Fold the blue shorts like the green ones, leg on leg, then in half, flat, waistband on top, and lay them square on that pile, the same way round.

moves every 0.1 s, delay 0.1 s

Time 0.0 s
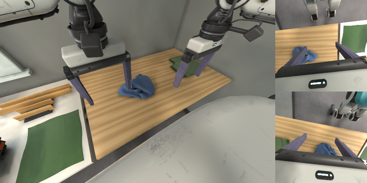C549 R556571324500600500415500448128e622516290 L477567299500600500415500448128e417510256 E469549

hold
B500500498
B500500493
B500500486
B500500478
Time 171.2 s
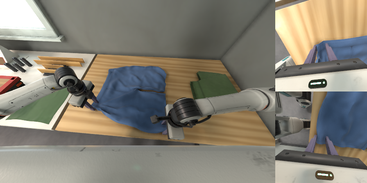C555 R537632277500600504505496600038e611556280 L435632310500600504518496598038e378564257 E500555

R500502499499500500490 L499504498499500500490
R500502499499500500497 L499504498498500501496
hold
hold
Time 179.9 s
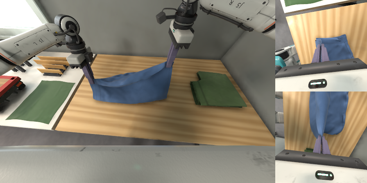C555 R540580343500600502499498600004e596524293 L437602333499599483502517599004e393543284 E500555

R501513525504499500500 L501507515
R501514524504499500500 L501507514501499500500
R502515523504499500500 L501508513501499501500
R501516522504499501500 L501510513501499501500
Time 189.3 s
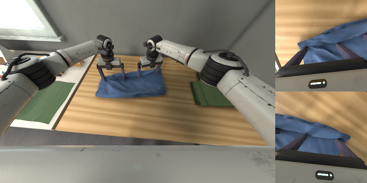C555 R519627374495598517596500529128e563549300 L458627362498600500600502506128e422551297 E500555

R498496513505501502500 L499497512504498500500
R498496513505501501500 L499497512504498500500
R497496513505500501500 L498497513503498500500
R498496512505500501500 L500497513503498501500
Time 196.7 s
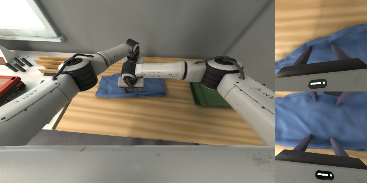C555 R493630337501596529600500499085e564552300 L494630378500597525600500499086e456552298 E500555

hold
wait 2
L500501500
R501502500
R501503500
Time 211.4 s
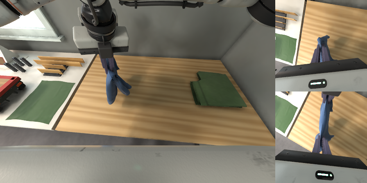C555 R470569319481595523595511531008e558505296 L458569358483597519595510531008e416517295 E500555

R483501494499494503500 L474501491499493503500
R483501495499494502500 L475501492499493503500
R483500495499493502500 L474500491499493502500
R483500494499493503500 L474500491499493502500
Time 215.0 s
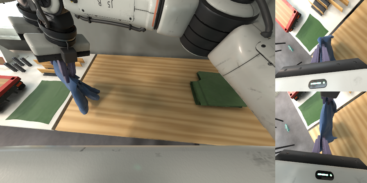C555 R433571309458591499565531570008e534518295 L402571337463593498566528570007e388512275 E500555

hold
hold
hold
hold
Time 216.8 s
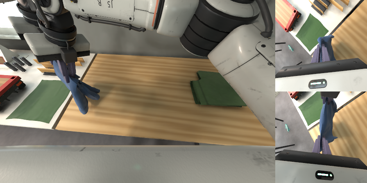C555 R433571309458591499565531570008e534518295 L402572337463593498565528570007e388512275 E500555

B454500500
B446500499
B442500499
B440500499
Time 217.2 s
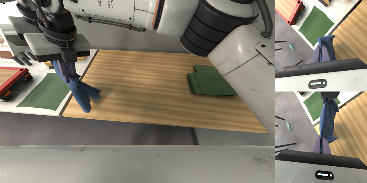C555 R433571309458591499565531570008e534518298 L402571337463593498566528570007e388512278 E500555

B443500500
B448500500
B457500500
L500500502500499500500 B468500500
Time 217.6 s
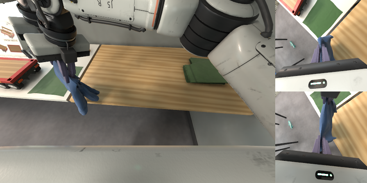C555 R433571309458591499565531570008e534518297 L402571337463593498566527570007e388512277 E500555

B481500500
L500501502 B494500498
B501500493
B502500484
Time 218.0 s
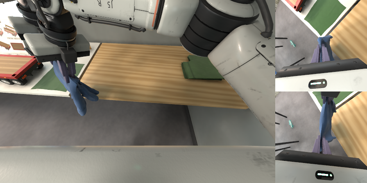C555 R433571309458591500565531570008e534518295 L402571337463593498565527571007e387512274 E500555

B500500473
R501499499500500501500 B499500462
L501499500 B499500453
L501500501 B499500446
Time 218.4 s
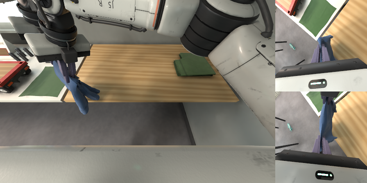C555 R433571309457590499565531570008e533518296 L402571337463593498565527571008e387512273 E500555

L501500501 B500500439
R501499499 B500500433
L501499500500501500500 B500500428
B500500424
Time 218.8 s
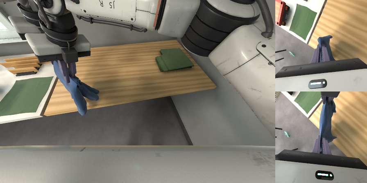C555 R433571309457590499565531570008e533518296 L403571337463593498565527571008e386512272 E500555

L501499500 B500500422
B500500422
B500500423
B500500425
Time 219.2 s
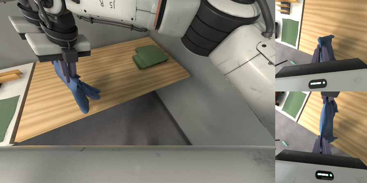C555 R433571309457590499564531570008e533518296 L403571337463593498565528570008e386512272 E500555

B500500429
B500500434
L499500500 B500500441
B500500448
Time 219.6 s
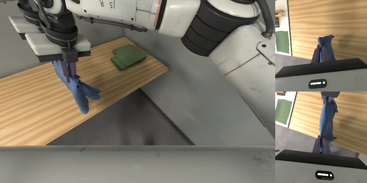C555 R433571309457590499564531570008e533518296 L403571337463593498565528570008e387512272 E500555

L499500499 B500500456
B500500465
B500500475
R499500499 L499499500 B500500486
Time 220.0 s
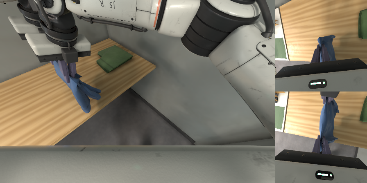C555 R433571309457590499564531570008e534518295 L403571337463593498565528570007e387512274 E500555

L498499499 B501500495
B508500500
B518500501
R500500502 B530500500
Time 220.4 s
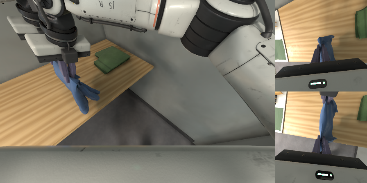C555 R433571309457590500565531570008e535518295 L402571337463593499566527571007e388512274 E500555

B541500500
B550500500
B557500500
B561500500
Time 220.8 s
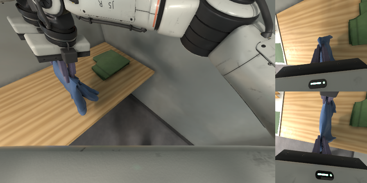C555 R432571309457590499565531570008e535518292 L402571337463593498565527571007e387512271 E500555

B564500501
B564500501
L500500500 B562500501
B558500500
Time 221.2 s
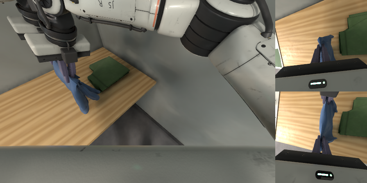C555 R432571309457590499565531570008e535518291 L402571337463593498565527570007e388512271 E500555

B553500500
B545500500
B536500501
B525500501
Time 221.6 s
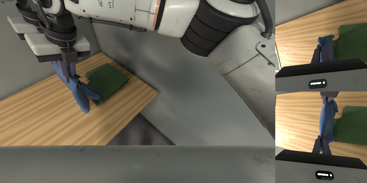C555 R432571309457590499564531570008e535518292 L402571337463593498565528570007e388512272 E500555

B513500500
hold
hold
hold
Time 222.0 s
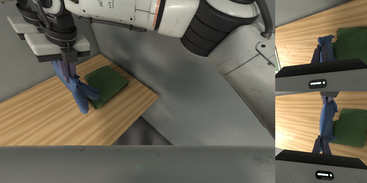C555 R432571309457590499564531570008e535518295 L402571337463593498565527570007e387512275 E500555

hold
hold
hold
hold
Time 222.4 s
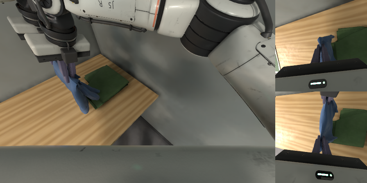C555 R432571309457590499565531570008e535518295 L402571337463593498565527571007e387512274 E500555

hold
R500500500
hold
hold
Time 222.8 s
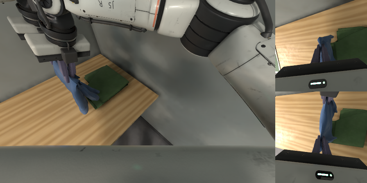C555 R432571309457590499565531570008e535518295 L402571337463593498565527571007e387512274 E500555

hold
hold
hold
hold
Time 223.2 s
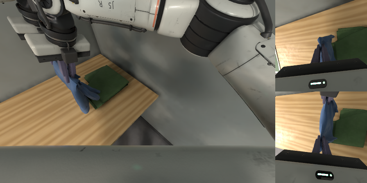C555 R432571309457590499565531570008e535518295 L402571337463593498565527571007e387512274 E500555

hold
hold
hold
hold
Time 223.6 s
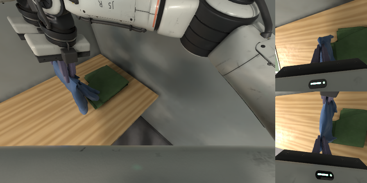C555 R432571309457590499565531570008e535518295 L402571337463593498565527571007e387512274 E500555

hold
hold
hold
hold
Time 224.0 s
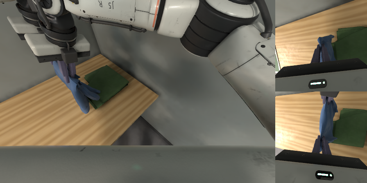C555 R432571309457590499565531570008e535518295 L402571337463593498565527571007e387512274 E500555

hold
hold
hold
hold
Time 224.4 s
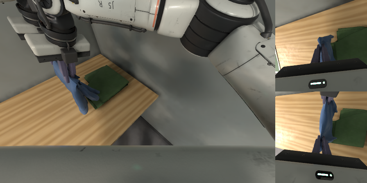C555 R432571309457590499565531570008e535518295 L402571337463593498565527571007e387512274 E500555

hold
hold
hold
hold
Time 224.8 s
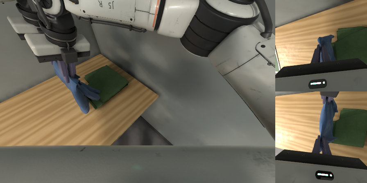C555 R432571309457590499565531570008e535518295 L402571337463593498565527571007e387512274 E500555

R500503500 L500503500
R500507500 L500507500
R501510500 L500511500
R501512500 L500513500
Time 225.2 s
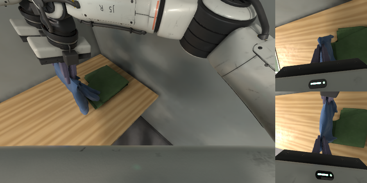C555 R432573309457590499565531570008e535519295 L402573337463593498565527570007e387513275 E500555

R501514500 L500514500
R501514501 L500514501
R501512501 L501512501
R501509501 L501509501
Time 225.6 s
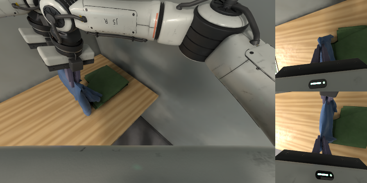C555 R433579309457590499565531570008e535522296 L402580337463593498565527571007e387515275 E500555

R501506501 L501506501
R502504503 L502504503
R503502506501500499500 L503502506
R505501509 L504501508501500500500
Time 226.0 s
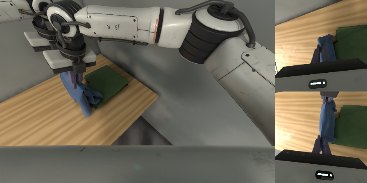C555 R433582310457590499565531570008e536524296 L403582338463593498565527571007e387516276 E500555

R505501511 L505501511
R506501513 L506501514
R507500514 L507501515
R507500514501500499500 L506501514501501500500
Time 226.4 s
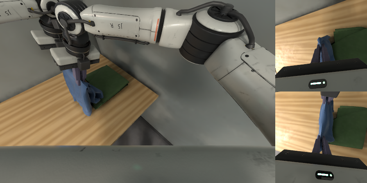C555 R436582315458591500565530570008e537524297 L405583343463593498565527571007e391516280 E500555

R506501513 L506500513
R505501511 L506500512501500499500
R506501512 L506501512501500499500
R506501512 L506501512
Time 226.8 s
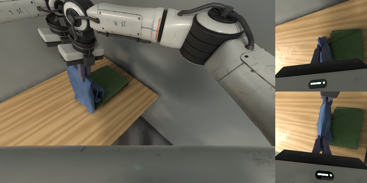C555 R438583321459591501565529570008e537525297 L408583349464593499566526571007e395517283 E500555

R506501511501500500500 L505501512
R506501511 L506501511501500500500
R507501511501500499500 L507502510
R507501510 L507502510
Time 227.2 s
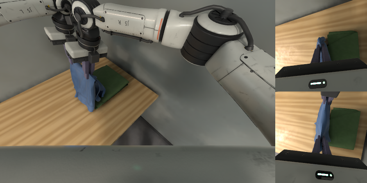C555 R441583326459591501565528571008e538526297 L411584354465593500565525571007e400518287 E500555

R508502509501501499500 L507502510501501499500
R509503509501501499500 L508502509
R508503509501500499500 L508503509501500499500
R508504509501500499500 L508504509502500499500
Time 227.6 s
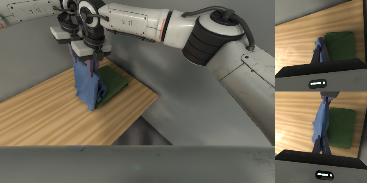C555 R444585330460592502565527571008e540526298 L414585358466594501566524571007e404519290 E500555

R508505508501500499500 L508505508
R507505507501500499500 L507504507
R506504506 L505503506
R504502504 L504503505501500499500
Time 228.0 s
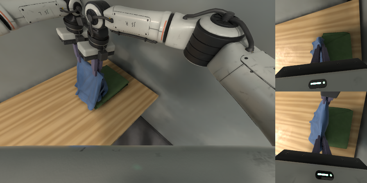C555 R447587334461592504566525571008e541527298 L417587362466594502566522572007e408520292 E500555

R502501502
hold
hold
hold
hold
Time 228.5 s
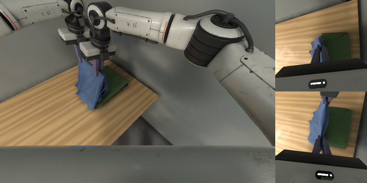C555 R448587335461592504566525571008e541528299 L418588363467594503566521572007e409521292 E500555

hold
hold
R500499499
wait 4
R502501502501500499500 L502501502
R504502504 L504502503
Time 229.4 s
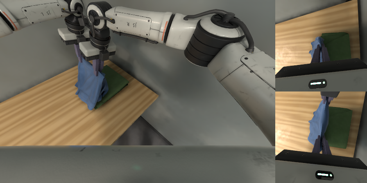C555 R448587335462592504566525571008e542527299 L418588363467594503566521572007e409521292 E500555

R505503505501500499500 L506504505
R507505507 L507505507501501499500
R507506508501500499500 L507506507
R507506508502500499500 L507506507501500499500
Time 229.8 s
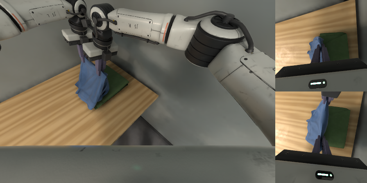C555 R451589337463593505566523572008e542528299 L420590365468595503567520572007e412522294 E500555

R508506508502500499500 L507507508502500499500
R508506508 L507507508
R507507508501501499500 L507507508
R507507507502501498500 L507507508501500499500
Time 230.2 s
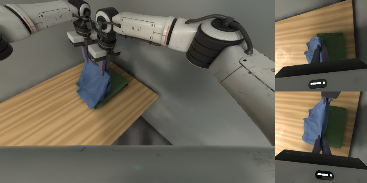C555 R454592341464593507566520572008e544529299 L424593368469595505567518572007e415524296 E500555

R507507507502500498500 L507508507
R507508507 L507508507502500499500
R507508507501500499500 L506508507
R507508507 L506508507501501499500
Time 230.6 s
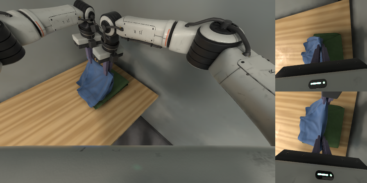C555 R457596344466594509567518572008e544531300 L427596372470595506567516573007e419526297 E500555

R506508507501500499500 L506508507501501499500
R506509507502500499500 L507508507502500499500
R506509506502500499500 L506509507
R506509506501500499500 L506509507501500499500
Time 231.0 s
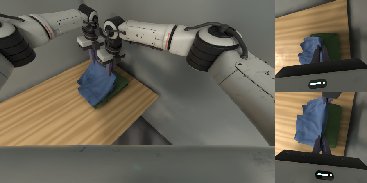C555 R459600347467594511567515573008e545532300 L429600375472596508567514573007e423529299 E500555

R506509507501500498500 L506509506501500499500
R506509506 L506509506502500499500
R506509506502500499500 L506509506
R506509506502501499500 L506509506501501499500
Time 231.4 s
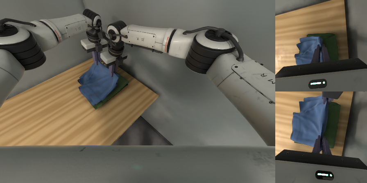C555 R462604350469594512567513573008e545534300 L432604377473596509567512573007e427532300 E500555

R505509505501501499500 L505509506501501499500
R505508505501500499500 L504509505502500499500
R504506504 L504507504
R503504503501500499500 L503504503
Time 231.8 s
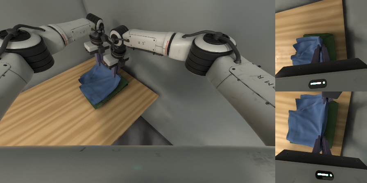C555 R464608352470595513567511573008e546536300 L434608379474596511568510573007e431535300 E500555

L502502502
hold
R500500500
hold
hold
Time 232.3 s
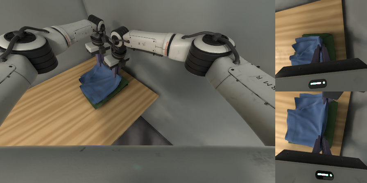C555 R465609352471595514567510573008e545537300 L434609380474596511568510573007e433536301 E500555

R501501501 L501501501500500499500
R502503502501500500500 L501502502
R503505503501500499500 L502504503501500499500
R504506503501500499500 L503505504502500499500
R503506503501500499500 L503506504502500499500
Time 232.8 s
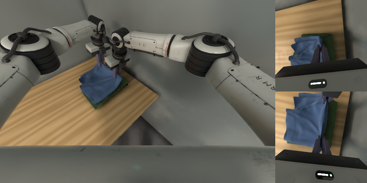C555 R465610353471595515567509573008e545537300 L435610381475596511568509573007e434537301 E500555

R504507504502501499500 L504507504501500498500
R504507504502500499500 L504508504501500498500
R504507503502500498500 L503507503502500499500
R503507503 L503506503502500499500
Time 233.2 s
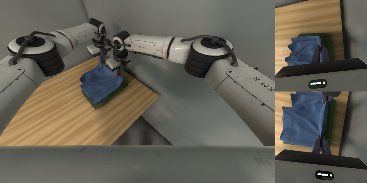C555 R467613354472595517568507573008e546539300 L436613382478597513568506573007e436539301 E500555

R503506502502500499500 L503506503
R503505502 L503506503501500499500
R502504502501500499500 L502504502501500499500
R501503501 L500502501
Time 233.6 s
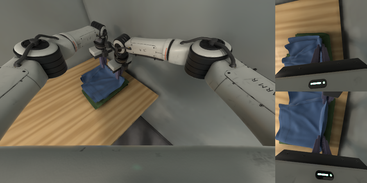C555 R468616355474595519568504573008e546539300 L438616383479597515568504574007e437541301 E500555

hold
hold
hold
R500500501500500500512 L500500501500500500512
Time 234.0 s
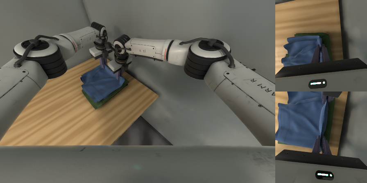C555 R468616356475595519568503574008e546540300 L438617384479597515568503574007e437541301 E500555

hold
hold
hold
hold
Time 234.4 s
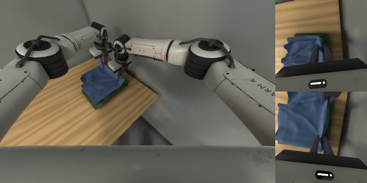C555 R468616356475595519568504574020e546540300 L438617384479597515568503574020e438541301 E500555

hold
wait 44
R500500500500500500507 L500500500500500500508
R501500500500501499500 L500501501501500499500
R501500501501501498515 L501501501502501499516
